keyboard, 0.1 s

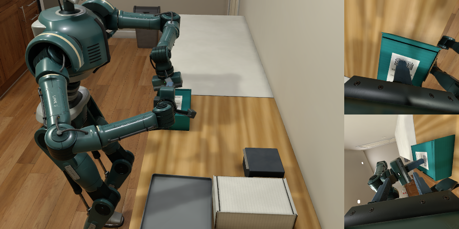R -5 616 1096, 9 17 98, -2 98 -17, 60. L 3 721 1208, 20 98 -3, -98 21 6, 0. Base. Camera 1673, 0 54 84, 100 0 0

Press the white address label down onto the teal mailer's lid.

L> f4
